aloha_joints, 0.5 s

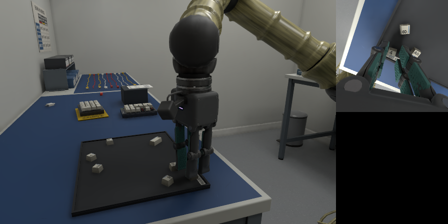R joints 127 15 65 107 -58 -69 46, 617 110 902, 0 0 -100, 52 -85 0, 24. Torso joints 443. Camera 652 521 1129, 3 -96 -28, -100 -3 -1
[2.215, 0.269, 1.133, 1.866, -1.010, -1.209, 0.801, 0.21, 0.443]

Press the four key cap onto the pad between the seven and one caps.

[2.210, 0.267, 1.121, 1.874, -1.019, -1.193, 0.806, 0.21, 0.443]
